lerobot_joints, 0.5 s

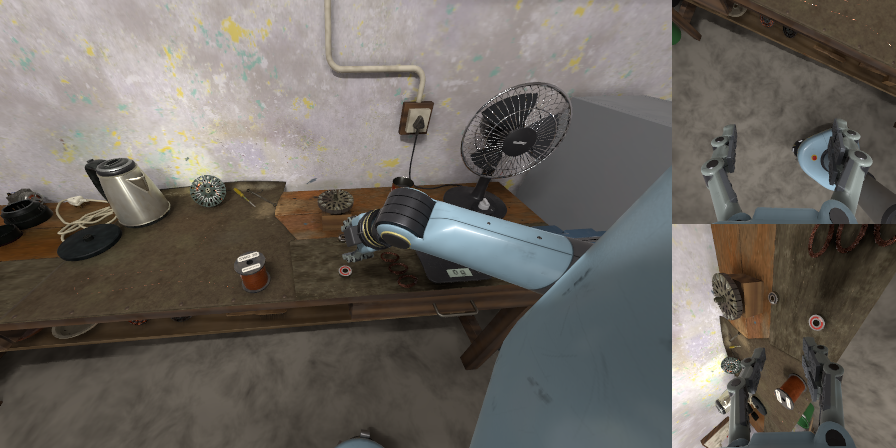R joints -27 22 119 -6 -58 -42, 351 -381 134, 59 -26 -77, -65 41 -64, 48. L joints 10 9 105 20 -94 162, 489 247 203, 34 -18 -92, -41 -91 3, 104. Torso joints 592. Camera 125 -65 520, 49 -58 -65, -77 -64 0
{"right_j1.pos": -26.9, "right_j2.pos": 22.1, "right_j3.pos": 119.0, "right_j4.pos": -5.7, "right_j5.pos": -57.8, "right_j6.pos": -42.3, "right_grip.pos": 46, "left_j1.pos": 10.3, "left_j2.pos": 9.5, "left_j3.pos": 105.2, "left_j4.pos": 19.9, "left_j5.pos": -94.0, "left_j6.pos": 161.6, "left_grip.pos": 100, "t1.pos": 592.4}

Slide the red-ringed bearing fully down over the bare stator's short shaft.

{"right_j1.pos": -27.0, "right_j2.pos": 23.1, "right_j3.pos": 120.8, "right_j4.pos": -5.3, "right_j5.pos": -59.1, "right_j6.pos": -41.6, "right_grip.pos": 47, "left_j1.pos": 10.9, "left_j2.pos": 9.7, "left_j3.pos": 106.5, "left_j4.pos": 20.1, "left_j5.pos": -95.4, "left_j6.pos": 162.1, "left_grip.pos": 100, "t1.pos": 542.7}
